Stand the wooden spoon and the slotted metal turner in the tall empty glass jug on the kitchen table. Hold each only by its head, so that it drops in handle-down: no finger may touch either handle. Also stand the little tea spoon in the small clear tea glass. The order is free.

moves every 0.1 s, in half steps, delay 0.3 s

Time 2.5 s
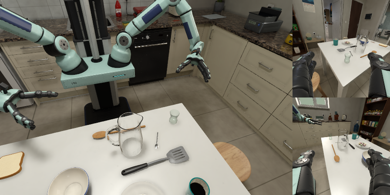C540 R386618370595529493492503400152t500408677i515590678m485590678e317527429 L572621449474523406404487524152t500592677i515409678m485409678e540533530

hold
L492502500501502499500t500496500i500504500m500504500
L477504498501504496500t500493500i500508500m500508500
L456506495504510490500t500490500i500510500m500510500
L433508490506514487500t500490500i500510500m500510500
L414510484508518483500t500491500i500510500m500510500
L401512480510522480500t500493500i500510500m500510500
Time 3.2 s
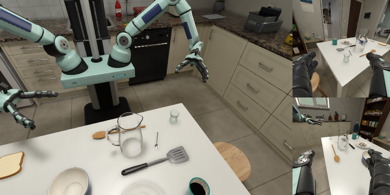C540 R386618370595529493492503400152t500408677i515590678m485590678e317527429 L567622449471525408404490527144t500585677i515418678m485418678e539532530

L396514478512524478500t500494500i500510500m500510500
L394512474512524478500t500494500i500511500m500511500
L395512469510524480500t500493500i500511500m500511500
L397512468510524480500t500493500i500511500m500511500
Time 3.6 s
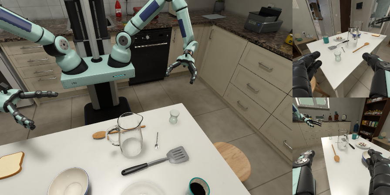C540 R386618370595529493492503400152t500408677i515590678m485590678e317527429 L547625445463536414408501540121t500574677i515430678m485430678e532524528

L397512465512524478500t500492500i500511500m500511500
L396510462510524477500t500492500i500511500m500511500
L398510458510524477500t500491500i500511500m500511500
L400512455512522478500t500491500i500512500m500512500
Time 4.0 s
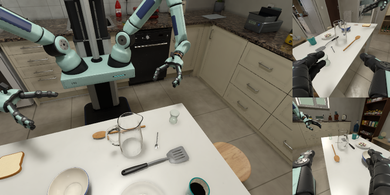C540 R386618370595529493492503400152t500408677i515590678m485590678e317527429 L527628440456546423416510554102t500567677i515442678m485442678e527520525

L403512452512522478500t500491500i500512500m500512500
L403510449510522477500t500491500i500512500m500512500
L404512448509522478500t500491500i500505500m500505500
L405514443509522478500t500490500i500504500m500504500
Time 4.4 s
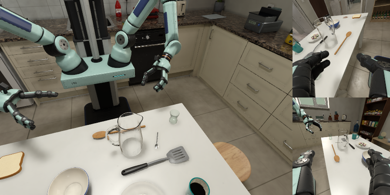C540 R386618370595529493492503400152t500408677i515590678m485590678e317527429 L506631431453559435429518568078t500556677i515456678m485456678e520515521

L410514442510522480500t500489500e493506442
L417512443510522480500t500498500e493508439
L424512447509520481500t500494499i500506499m500506499e487508434
L433514449508516483500t500497500i500501500m500501500e477506430
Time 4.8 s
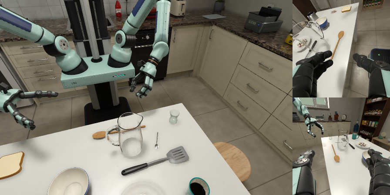C540 R386618370595529493492503400152t500408677i515590678m485590678e317527429 L483634418453572449447523581056t500543677i515464678m485464678e517514509

L437514450506514484500t500496499i500502499m500502499e467504429
L437516448505512486500t500497500i500498500m500498500e463508425
L431524439505510488500e458514416
L428532431504508493500e458524407
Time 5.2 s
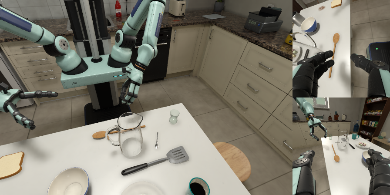C540 R386618370595529493492503400152t500408677i515590678m485590678e317527429 L470637409456580459460524588048t500538677i515467678m485467678e515516498

L429540427501504496500e456532406
L437548432e461540413
L451556441e471546422
L468552455e483542438
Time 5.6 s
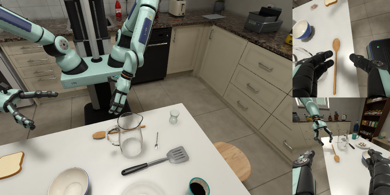C540 R386618370595529493492503400152t500408677i515590678m485590678e317527429 L455643395459584464469524592047t500536677i515466678m485466678e506519480

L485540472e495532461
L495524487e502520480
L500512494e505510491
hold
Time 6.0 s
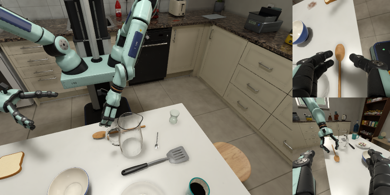C540 R386618370595529493492503400152t500408677i515590678m485590678e317527429 L445655383460584465469524592047t500536677i515466678m485466678e499530461

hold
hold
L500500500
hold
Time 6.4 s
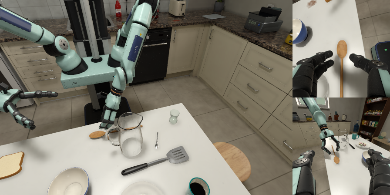C540 R386618370595529493492503400152t500408677i515590678m485590678e317527429 L445656382460584464469524592047t500536677i515466678m485466678e500531460

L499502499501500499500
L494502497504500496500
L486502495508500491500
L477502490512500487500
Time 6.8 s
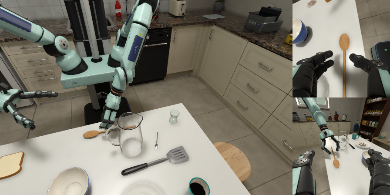C540 R386618370595529493492503400152t500408677i515590678m485590678e317527429 L445656382460584464469524592047t500536677i515466678m485466678e499531460

L471502487515500484500e403488479
L465504485517500478500e393494478
L464506483520500475500e384502475
L458508481521500474500
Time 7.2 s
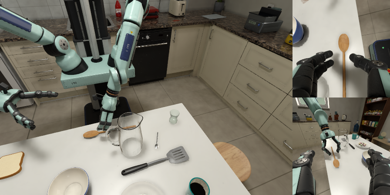C540 R386618370595529493492503400152t500408677i515590678m485590678e317527429 L441657381467590471470519594047t500536677i515466678m485466678e484528456

L455510481523500472500
L454510479524500471500
L457510479524500471500
L462512482517498478500
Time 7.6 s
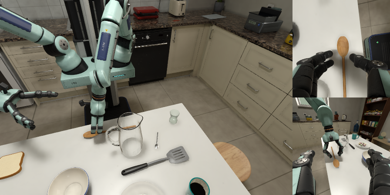C540 R386618370595529493492503400152t500408677i515590678m485590678e317527429 L433659377483598486473509596047t500536677i515466678m485466678e460531451

L471512487509500487500
L481510494505500494500
L490508496
L494504497
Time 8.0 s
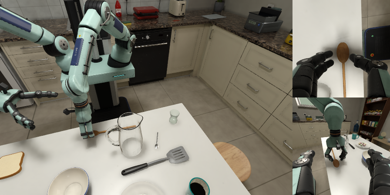C540 R386618370595529493492503400152t500408677i515590678m485590678e317527429 L426661374499600499474501596047t500536677i515466678m485466678e442541446

hold
hold
hold
L504506501
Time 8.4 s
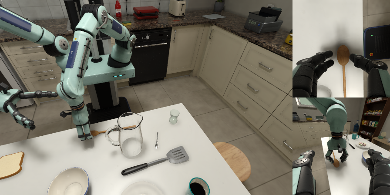C540 R386618370595529493492503400152t500408677i515590678m485590678e317527429 L424663374500600500473500596047t500536677i515466678m485466678e441543445

L509512502
L510520504500502500500
L509522502
L504518501
L503510500
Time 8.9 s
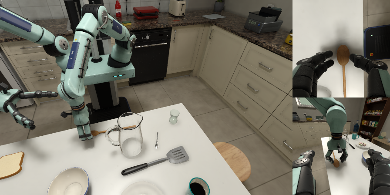C540 R386618370595529493492503400152t500408677i515590678m485590678e317527429 L425664374500600500474500596047t500536677i515466678m485466678e441543444

hold
hold
hold
L500502500
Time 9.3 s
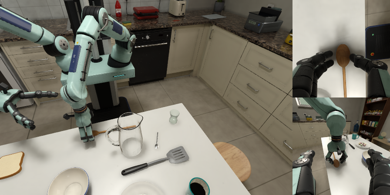C540 R386618370595529493492503400152t500408677i515590678m485590678e317527429 L426668374500600500474500597047t500536677i515466678m485466678e441545443

L500506500
L500508500
L500510500
L500510500
L501510501
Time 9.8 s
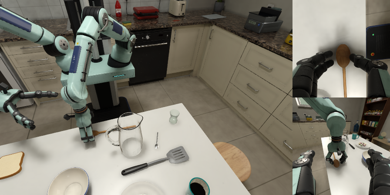C540 R386618370595529493492503400152t500408677i515590678m485590678e317527429 L426668374500600500474500597047t500536677i515466678m485466678e441545443

L500508500
L500510500
L500500500
hold
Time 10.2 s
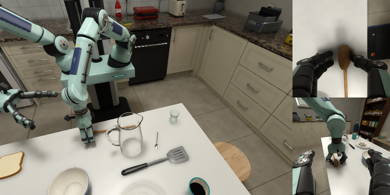C540 R386618370595529493492503400152t500408677i515590678m485590678e317527429 L426670374500600500474500597047t500536677i515466678m485466678e441546442

hold
hold
hold
hold
